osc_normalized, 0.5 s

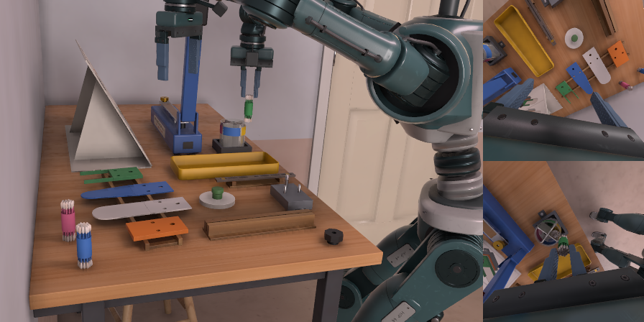R 495 -44 174, -1 -1 -100, -90 -43 1, 22. L 520 279 266, 0 0 -100, 0 100 0, 110. Base. Camera -47 1206 438, 38 -87 -32, -90 -42 6

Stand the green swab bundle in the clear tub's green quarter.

[0.000, 0.000, 0.000, 0.000, 0.000, 0.000, 0.64, 0.000, 0.000, 0.000, 0.000, 0.000, 0.000, -1.00, 0.356, 0.021, -0.051]
